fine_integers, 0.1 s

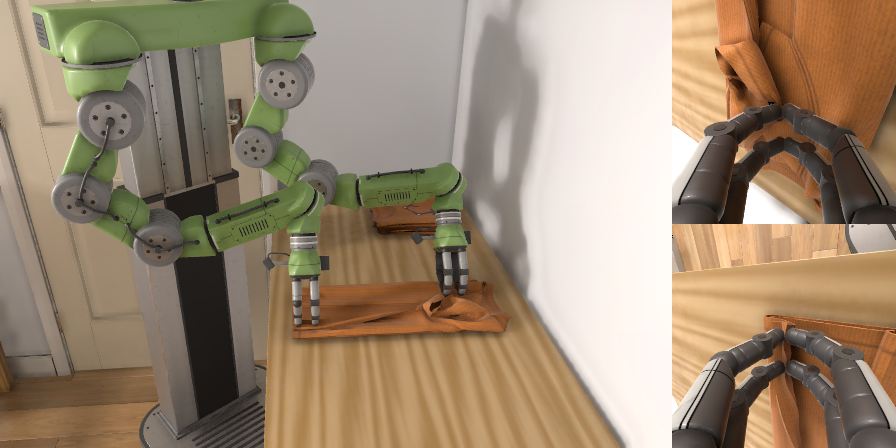R 330 44 811, 38 -28 -88, -71 52 -47, 0, tips 18 -6 148, 18 9 146, -18 9 147, -18 -7 147. L 470 364 815, 45 -34 -83, -66 49 -56, 0, tips 19 4 147, 18 -9 147, -18 -4 146, -18 5 146. Base. Camera 1112 -545 1554, -67 58 -46, 65 76 0
33033,4422,81109,-12846,25471,-6359,0,1848,-602,14756,1842,945,14632,-1842,878,14698,-1842,-679,14740,46959,36427,81547,-12484,24768,-7637,0,1915,407,14714,1842,-937,14660,-1842,-393,14644,-1842,503,14609,0,0,0

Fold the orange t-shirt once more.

33058,4412,81087,-12861,25483,-6339,0,1844,2002,13054,1842,-2555,12332,-1842,-2740,12226,-1842,2821,12190,47000,36427,81642,-12481,24792,-7556,0,1815,-2093,13064,1842,2551,12367,-1842,2914,12226,-1842,-2734,12338,3,-5,-2
